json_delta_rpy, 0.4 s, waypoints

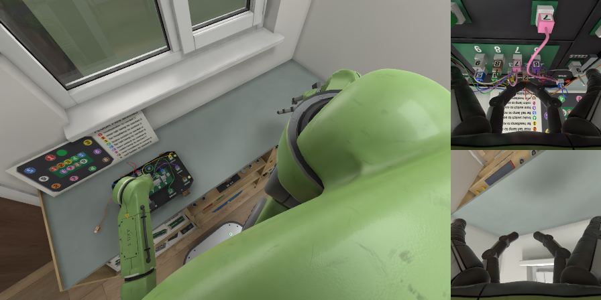R 322 -622 209, 44 -24 -87, 48 88 0, 126, tips 18 -98 131, 18 104 128, -18 21 146, -18 -22 147. L 484 83 59, 49 0 -87, 1 100 1, 126, tips 18 99 131, 18 -104 128, -18 -8 147, -18 7 146. Base. Camera 83 -41 789, 39 -29 -87, -60 -80 0

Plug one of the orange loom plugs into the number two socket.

{"right": {"position": {"x": 0.4, "y": 0.1, "z": 0.0}, "thumb": {"thumb_x": 0.0, "thumb_y": -0.1, "thumb_z": -0.1}, "index": {"index_x": 0.0, "index_y": 0.2, "index_z": -0.4}, "middle": {"middle_x": 0.0, "middle_y": -0.2, "middle_z": 0.6}, "ring": {"ring_x": 0.0, "ring_y": 0.1, "ring_z": 0.1}}, "left": {"position": {"x": -1.0, "y": 0.2, "z": -8.8}, "rotation": {"roll": 0.1, "pitch": -0.2, "yaw": 0.0}, "thumb": {"thumb_x": 0.0, "thumb_y": -0.1, "thumb_z": 0.1}, "index": {"index_x": 0.0, "index_y": 0.0, "index_z": -0.5}, "middle": {"middle_x": 0.0, "middle_y": 6.2, "middle_z": -4.4}, "ring": {"ring_x": 0.0, "ring_y": -4.0, "ring_z": -2.2}}, "base": {"forward": 0.0, "left": 0.1, "turn_left": 0.0}}
